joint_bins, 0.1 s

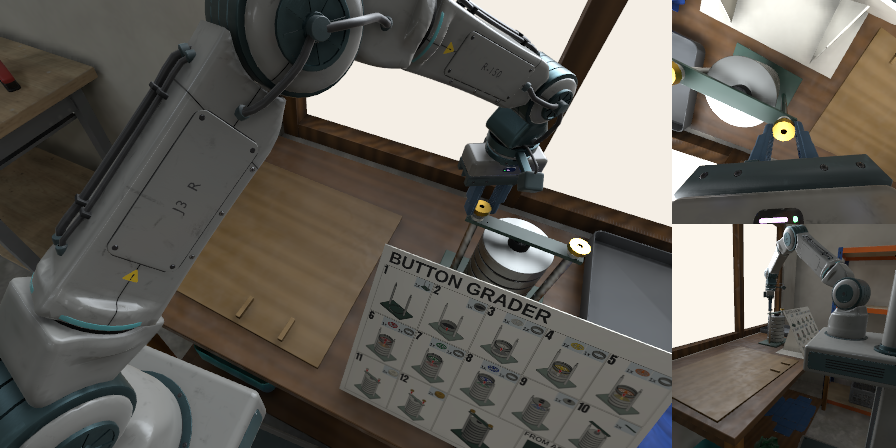R joints 21 47 -22 76 19 61 108, 564 -348 251, 0 0 -100, -42 91 0, 29. Torso joints 588. Base. Camera 59 -265 753, 59 21 -78, 35 -94 2

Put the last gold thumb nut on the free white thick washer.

125 130 121 128 135 130 156 1 128 128 128 128
